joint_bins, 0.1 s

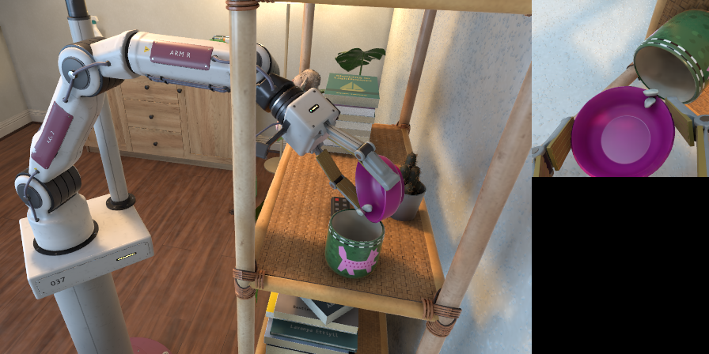R joints -39 29 62 -31 35 -27, 686 425 1272, 82 27 -51, -57 27 -78, 107. Camera 996 21 1596, -71 47 -53, 54 84 2

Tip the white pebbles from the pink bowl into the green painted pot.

126 126 136 106 124 158 180
